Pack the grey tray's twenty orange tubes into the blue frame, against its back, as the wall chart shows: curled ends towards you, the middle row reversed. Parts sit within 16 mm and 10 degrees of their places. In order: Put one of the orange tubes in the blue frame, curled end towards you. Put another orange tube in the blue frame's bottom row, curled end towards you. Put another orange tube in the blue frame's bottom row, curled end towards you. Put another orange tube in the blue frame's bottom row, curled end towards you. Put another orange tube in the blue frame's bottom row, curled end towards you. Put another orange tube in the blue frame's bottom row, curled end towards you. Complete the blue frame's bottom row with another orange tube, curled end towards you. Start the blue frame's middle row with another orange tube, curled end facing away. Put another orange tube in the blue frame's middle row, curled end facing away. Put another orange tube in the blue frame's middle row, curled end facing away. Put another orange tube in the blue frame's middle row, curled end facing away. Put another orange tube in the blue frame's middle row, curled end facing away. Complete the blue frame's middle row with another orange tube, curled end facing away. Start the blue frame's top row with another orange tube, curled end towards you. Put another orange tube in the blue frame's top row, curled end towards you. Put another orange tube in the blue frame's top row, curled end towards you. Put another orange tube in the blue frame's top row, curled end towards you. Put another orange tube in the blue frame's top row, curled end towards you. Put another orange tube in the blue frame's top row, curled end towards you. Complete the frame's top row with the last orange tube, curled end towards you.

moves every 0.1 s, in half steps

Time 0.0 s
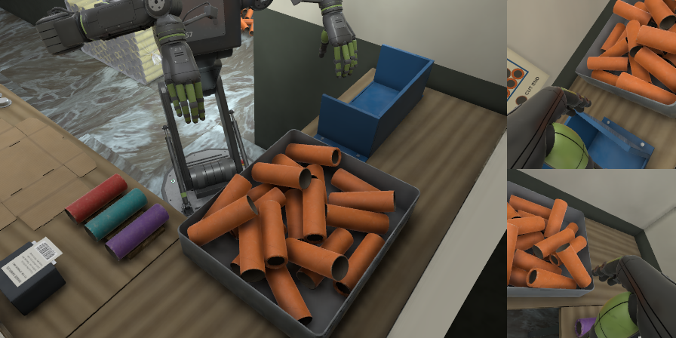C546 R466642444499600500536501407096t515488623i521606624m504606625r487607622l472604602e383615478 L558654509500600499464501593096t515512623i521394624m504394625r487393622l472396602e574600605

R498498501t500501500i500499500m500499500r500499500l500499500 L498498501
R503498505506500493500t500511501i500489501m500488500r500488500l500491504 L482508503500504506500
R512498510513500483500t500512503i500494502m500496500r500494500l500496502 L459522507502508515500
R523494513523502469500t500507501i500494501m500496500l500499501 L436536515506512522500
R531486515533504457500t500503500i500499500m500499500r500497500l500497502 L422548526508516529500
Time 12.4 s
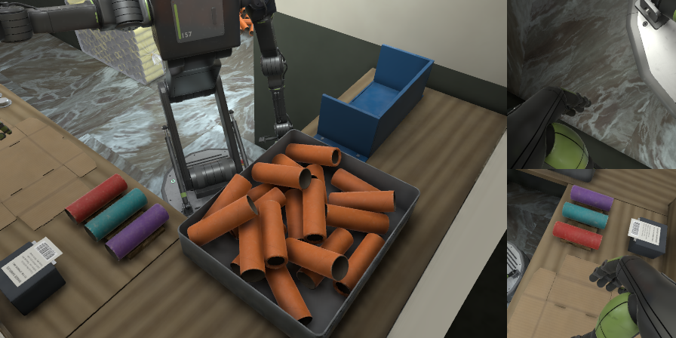C546 R337657448496586551565541436079t515500624i521594625m504594625r488595622l473592608e337622508 L532835603490572568465433565096t515512623i521394624m504394625r487393622l472396602e520711605

B504500510
B508500520
B513499530
B517499540
B520499548
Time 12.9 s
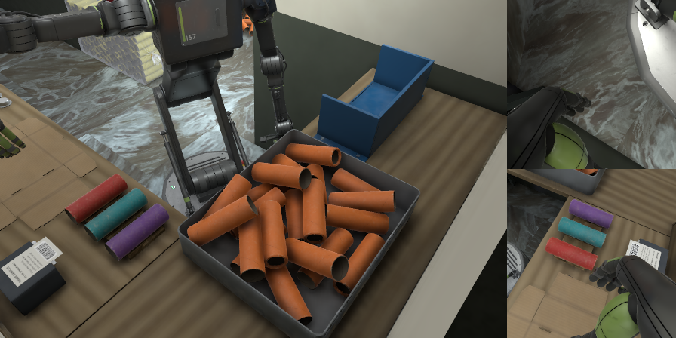C546 R354657431490586550571541443079t515500624i521594625m504594625r488595622l473592608e346622493 L532835606482572567458433561096t515512623i521394624m504394625r487393622l472396602e519711606

B523500556
B526500562
B529500569
B530500573
B532500577
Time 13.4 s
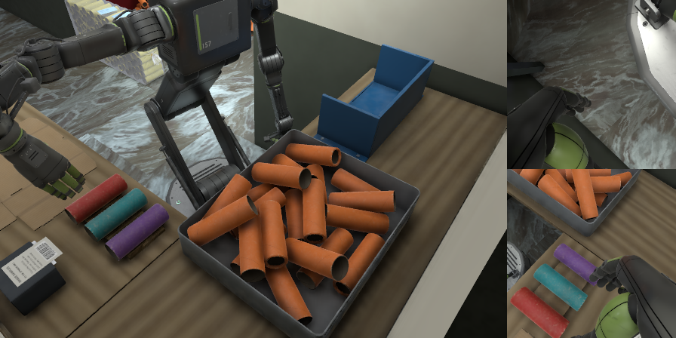C546 R402657398478586546583541463079t515500624i521594625m504594625r488595622l473592608e377622458 L529835613466572560444433549096t515512623i521394624m504394625r487393622l472396602e517711609

B533500579
B533500579
B533501579
B532501578
B531500574
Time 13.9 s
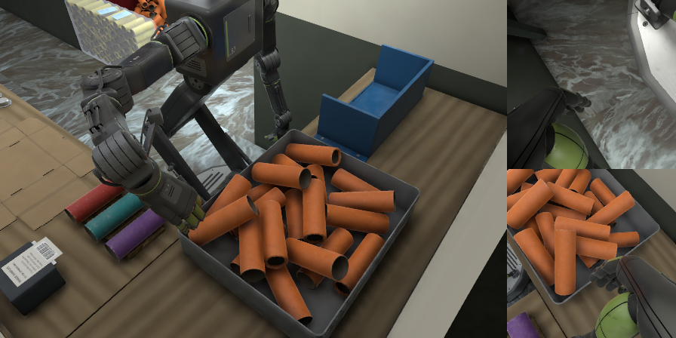C546 R467657377465586538590542489079t515500624i521594625m504594625r488595622l473592608e425622426 L524835619450572547432433530096t515512623i521394624m504394625r487393622l472396602e514711612

B529500571
B527500564
L500500500 B524499558
B521499550
B517500542
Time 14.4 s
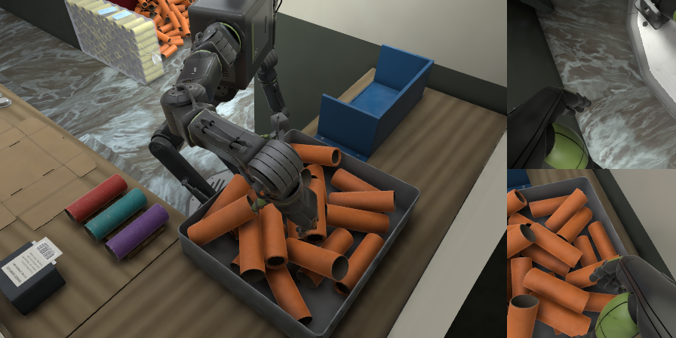C546 R518657373457586529590542510079t515500624i521594625m504594625r488595622l473592608e468622411 L520835622440572535427433514096t515512623i521394624m504394625r487393622l472396602e511711613

B513500533
B509500523
B506500513
hold
R498498501
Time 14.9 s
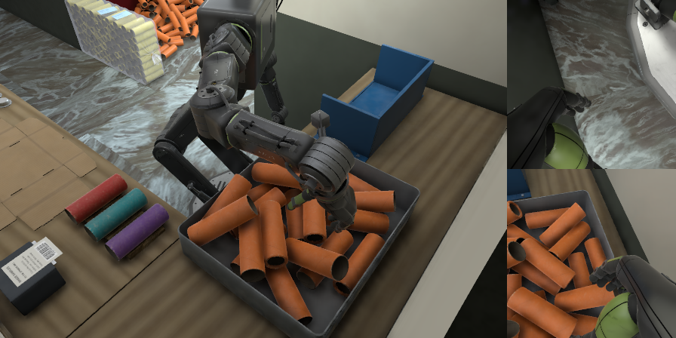C546 R532657375456586526590542515079t515500624i521594625m504594625r488595622l473592608e483622409 L518835623438572531426433509096t515512623i521394624m504394625r487393622l472396602e510711614

hold
hold
hold
hold
R489504511494486498500
R472508519487470494500
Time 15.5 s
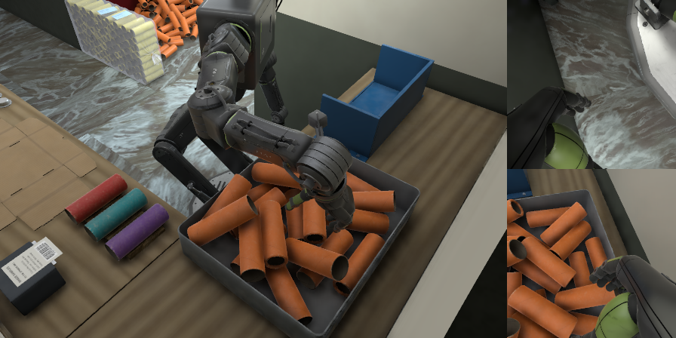C546 R530658375455586523589541518079t515500624i521594625m504594625r488595622l473592608e481623409 L518835623438572531426433509096t515512623i521394624m504394625r487393622l472396602e510711614

R453514528480454488500
R438518537478442483500
R428520540478434481500
R428518540479430478500
R428516540482428474500
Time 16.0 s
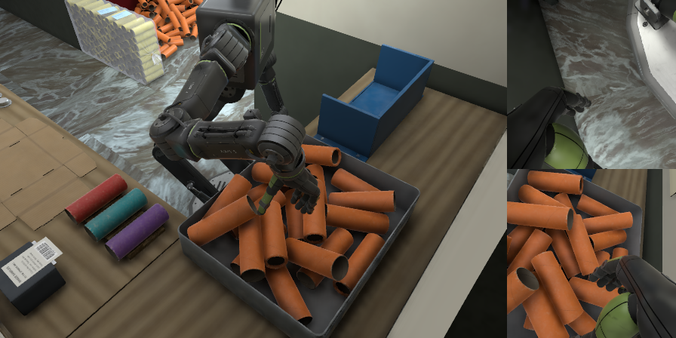C546 R514663383469594483574535557079t515500624i521594625m504594625r488595622l473592608e459641412 L518835623438572531426433509096t515512623i521394624m504394625r487393622l472396602e510711614

R425516539487428471500e420556540
R423516537492428471500e414530547
R422516534495426472500e413510552
R422522532500426469500e415498557
R425530529504426470500e421488559
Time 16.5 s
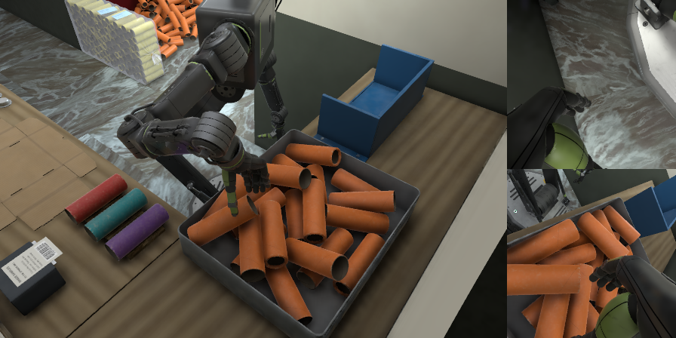C546 R494669392515594470529525592079t515500624i521594625m504594625r488595622l473592608e435650426 L518835624438572531426433509096t515512623i521394624m504394625r487393622l472396602e510711614

R432534527506428473500e436474551
R440534523509436476500e454468537
R456528517509452482500e470468525
R472518511508466488500e484474512
R488506505504482495500e495484503
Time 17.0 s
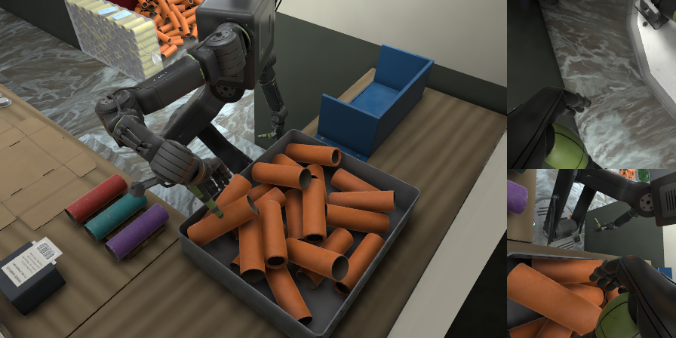C546 R480677398546589493483517597079t515500624i521594625m504594625r488595622l473592608e424643435 L518835623438572531426433509096t515512623i521394624m504394625r487393622l472396602e510711614

hold
hold
hold
hold
R500526508487508496500e475498530
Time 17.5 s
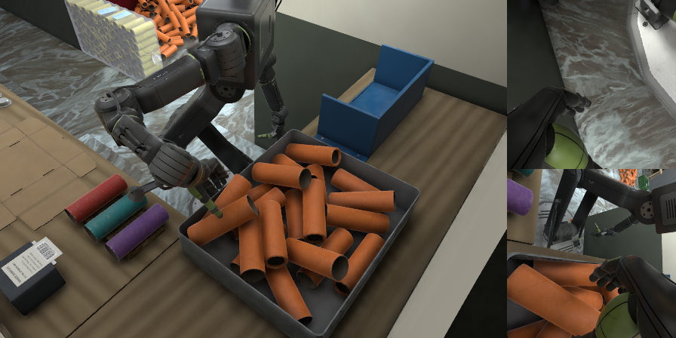C546 R480678398546588493481518597079t515500624i521594625m504594625r488595622l473592608e424642435 L518835623438572531426433509096t515512623i521394624m504394625r487393622l472396602e510711614

R499554512476514491500t500505500i500495500m500495500r500495500l500499500e458506555
R504568507477512492500t500508501i500496501m500498500e469516545
R515570500487508494500t500505500i500496500m500496500l499495501
R521560493494504498500t500512500i500489500m500488500r500488500l499490500
R519542493i500490500r500488500
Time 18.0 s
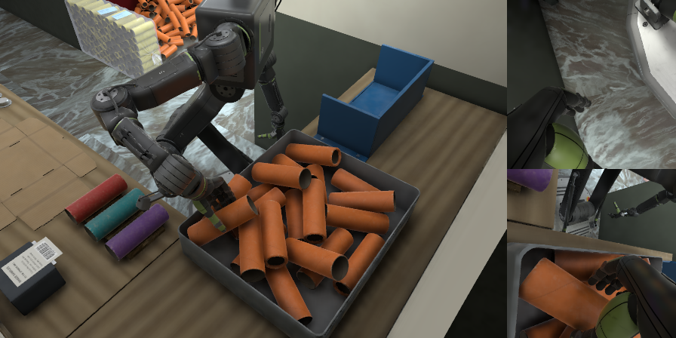C546 R483695398550584477490532594059t515510625i521584626m504584626r488584622l473581611e418645443 L518835623438572531426433509096t515512623i521394624m504394625r487393622l472396602e510711614

R511520497t500510500i500489500m500488500r500489500
R504506501i500498500m500500499r500497500l500504499
R501500502t501516498i500496499m500500499r500498500l500502500
Rt502526496i500492499m500498499r500496499l500501500
Rm500496499r500496499
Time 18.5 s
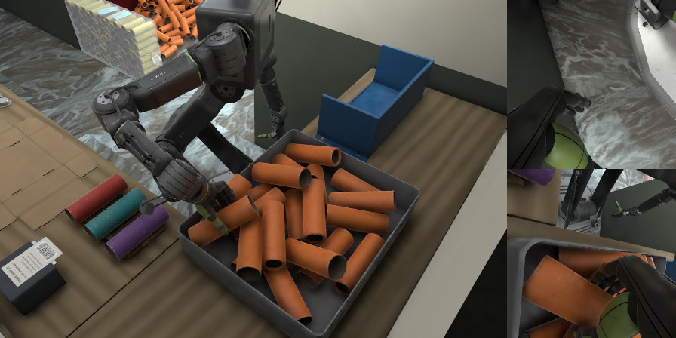C546 R483697397550584477490532594050t514515624i521578625m504581625r487581622l473581609e419646442 L518835623438572531426433509096t515512623i521394624m504394625r487393622l472396602e510711614

Rt503527494i500487498m500491499
R503494503m500491499l500499500
R504476509
R508452517500502500500t502525495i499488498
R527440537498508501500t500523495i499488498l500499500
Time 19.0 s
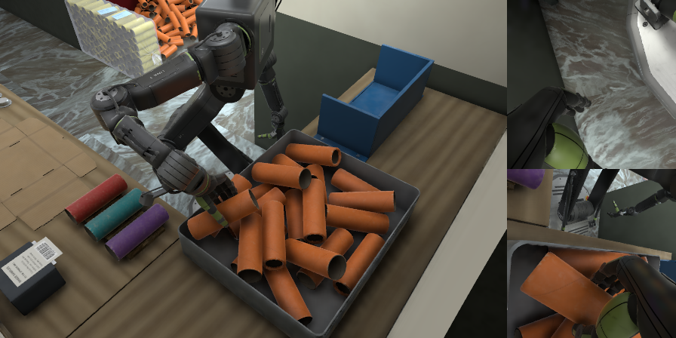C546 R484690400549584476492532594048t516516624i521578625m504579625r487580621l472580609e418645443 L518835623438572531426433509096t515512623i521394624m504394625r487393622l472396602e510711614

R550436560498514506500t499521496i499489498m500493498
R568438577498518508500t499519497i500490499m500494499e501488498
R580444587498522508500t498517497i500491499l500499500e508488488
R581450589498524508500m501494499r501497500e515482477
R582452592499522510500e531476457
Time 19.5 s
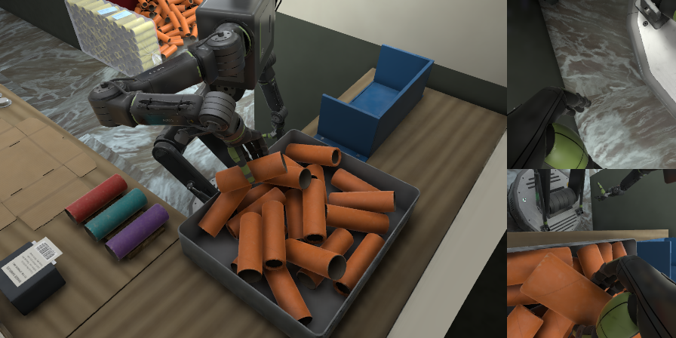C546 R503675421536586465507535593049t516515624i521578625m504579625r487580621l472579609e419640441 L518835624438572531426433509096t515512623i521394624m504394625r487393622l472396602e510711614

R584458592499522510500t498518497l500499500e548476439
R588464593500524508500
R588472593500524508500t498520497i500490499
R589480596502524509500
R592486592502524509500
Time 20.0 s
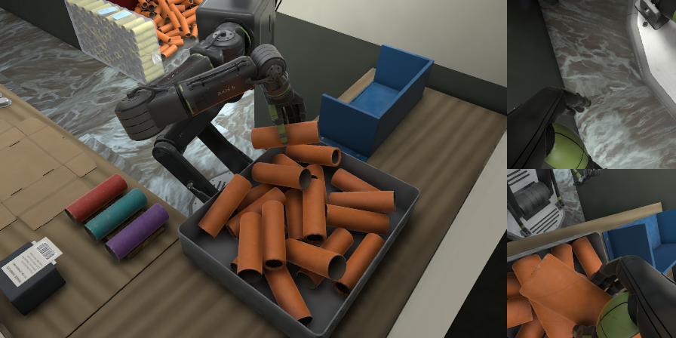C546 R525668447519589458524537590049t515515625i521578625m504579625r488580622l472579609e442632420 L518835623438572531426433509096t515512623i521394624m504394625r487393622l472396602e510711614

R594492595501524511500
R590496600502524509500
R588498602504526509500e710502484
R588498600504526509500e700494514
R587498597504524509500e682490539
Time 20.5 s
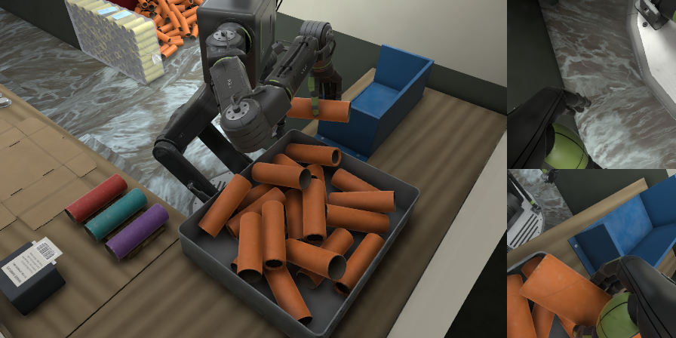C546 R548668473500590457540540583049t515515625i521578625m504579625r488580622l472579609e498632410 L518835623438572531426433510096t515512623i521394624m504394625r487393622l472396602e510711614

R587498597504524509500e663490556
R585496597504524509500
R586498595504524509500
R586500595506524508500
R584506592506524508500
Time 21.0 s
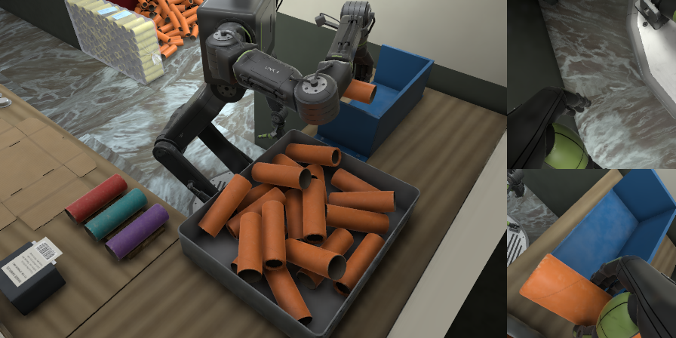C546 R571668499482590462554542573049t515515625i521578625m504579625r488580622l472579609e536630429 L518835624438572531426433510096t515512623i521394624m504394625r487393622l472396602e510711614

R581518587506524508500
R564554570505520505500
R545588546503512503500e530540540
R524604519504506501500
R506602502502502499500
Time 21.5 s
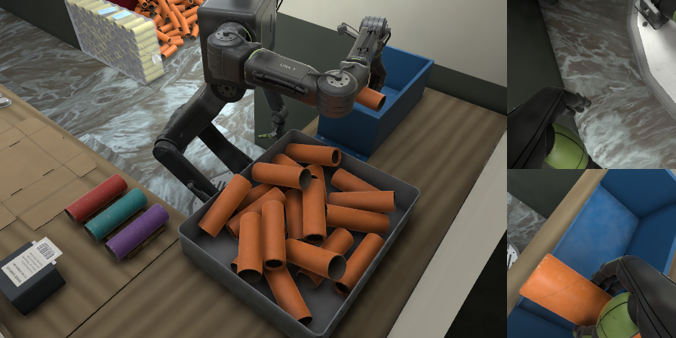C546 R583688514472590467561543566049t515515625i521578625m504579625r488580622l472579609e550637445 L518835624438572531426433510096t515512623i521394624m504394625r487393622l472396602e510711614

R497582495
R497554495
R499526498
hold
hold
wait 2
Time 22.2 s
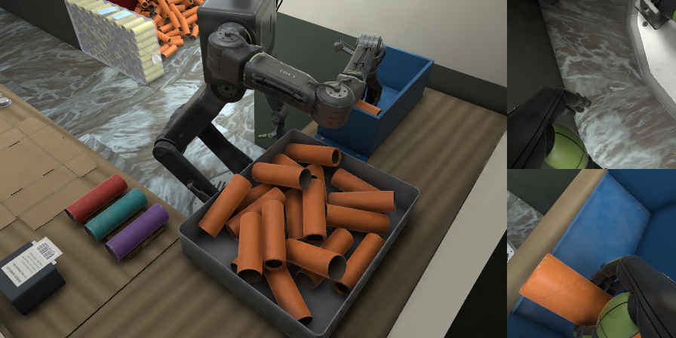C546 R583698513473591467561542567049t515515625i521578625m504579625r488580622l472579609e549645444 L518835624438572531426433510096t515512623i521394624m504394625r487393622l472396602e510711614

hold
R497498497
hold
hold
hold
R497514487495498505500t499510499i500496500m500497500r500498500
